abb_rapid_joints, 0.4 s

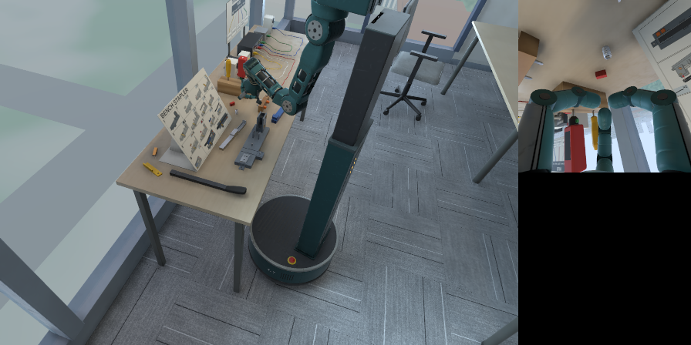R joints 14 6 104 -26 -103 -41, 481 -145 119, 58 -14 -80, 74 51 45, 13, tips 0 -15 136, 12 7 136, -13 7 136. Torso joints 763. Base. Camera -261 1054 1024, 31 -62 -72, -86 -51 7
MoveAbsJ [13.6,5.7,103.8,-26.1,-103.2,-40.6], vmax, fine, tool0;
g_MoveTo 12.5;
Set_thumb [0.0,-14.8,136.3];
Set_index [12.3,7.1,136.2];
Set_middle [-12.6,7.3,136.2];
Set_torso [762.8];
Set_base [0.0,0.0,0.0];

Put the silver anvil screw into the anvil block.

MoveAbsJ [19.9,10.7,96.6,-38.7,-91.0,-71.9], vmax, fine, tool0;
g_MoveTo 12.6;
Set_thumb [0.0,-15.1,136.8];
Set_index [12.4,7.0,136.4];
Set_middle [-12.7,7.6,136.4];
